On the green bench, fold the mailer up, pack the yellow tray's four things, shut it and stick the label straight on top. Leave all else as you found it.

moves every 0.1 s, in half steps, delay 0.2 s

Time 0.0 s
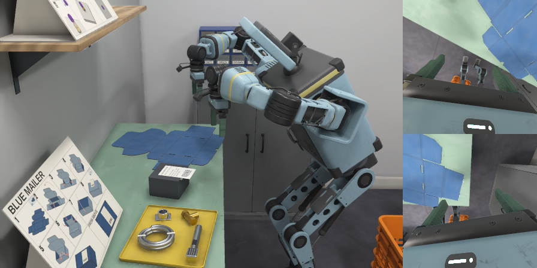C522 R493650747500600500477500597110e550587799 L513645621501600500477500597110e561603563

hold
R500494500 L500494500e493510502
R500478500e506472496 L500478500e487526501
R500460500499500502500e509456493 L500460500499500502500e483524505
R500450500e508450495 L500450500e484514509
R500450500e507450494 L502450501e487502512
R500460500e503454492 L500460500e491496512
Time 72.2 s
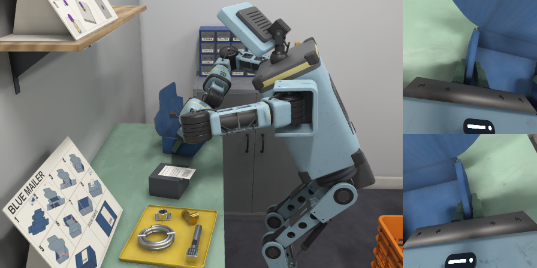C522 R486683705453587515532501595012e532606764 L469680656452586519533497595020e493621570

L493502495495500502491
hold
hold
hold
hold
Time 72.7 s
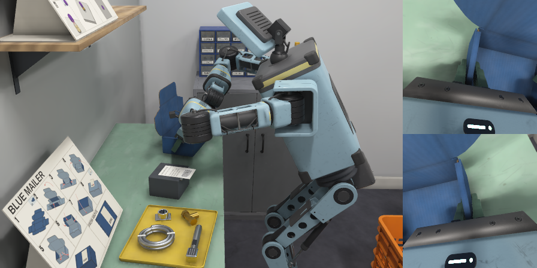C522 R486683705453587515532501595011e532606764 L469680656452586519533497594016e493621569

L494502493495498502510
L492504493495498502494
L493504495495500502490
L494502493497500501489
L494500493
hold
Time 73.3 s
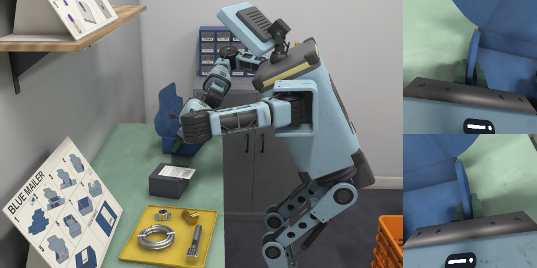C522 R486683704453587515532501595012e532606764 L469681655452586518533498595016e493621570

L496498499495500502500
hold
L496498500497500501497
L496500499499500502497
L496500499500500500497
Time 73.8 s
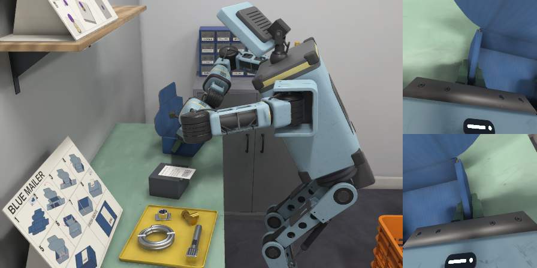C522 R486683704453587515532501595012e532606764 L468680655452586517532499595010e493621570

L496500500499500502497
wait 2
L497506501
L499514504
R497520508 L499520504
L497528501
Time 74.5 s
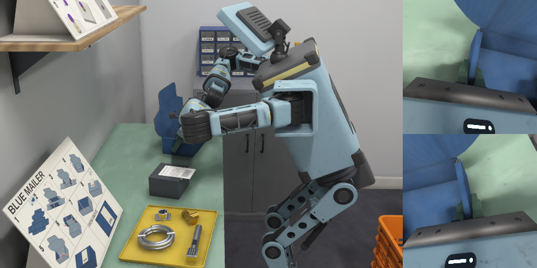C522 R486683704453587515532500595011e532606764 L468681655452586517532499595010e493621570

L497534501
L497540501
L497542501
L497542501498502495504
hold
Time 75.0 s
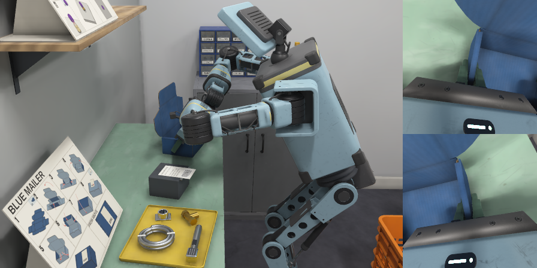C522 R486683704453587516532500595011e532606764 L468681655450585517532499595010e493622570

hold
hold
hold
L491524501499498504497
hold
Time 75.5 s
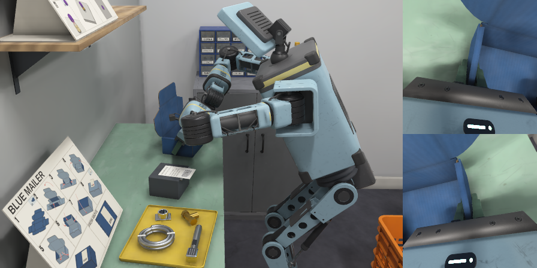C522 R486683704453587516532500595011e532606764 L469683655453587517533499595014e493623570

hold
L492514504500500504495
L492506504
hold
L492506504500500504504
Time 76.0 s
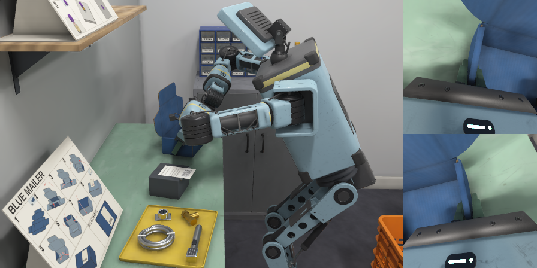C522 R486683704453587516532500595011e532606764 L469683655453587517532499595010e493623570

L495514502
L493522502e499502502
L493530502e500508506
L494536500e502518501
L494538500e502520501
